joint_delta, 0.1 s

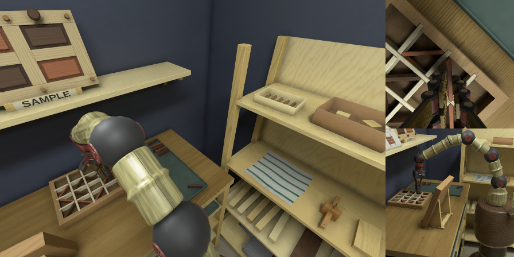R joints 15 21 25 75 -5 56 54, 671 -188 69, 3 -9 -100, -91 -41 1, 7. Torso joints 123. Base. Camera 20 112 771, 38 -71 -59, -88 -48 0

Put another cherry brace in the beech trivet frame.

R512517493486534521469493 B500500500
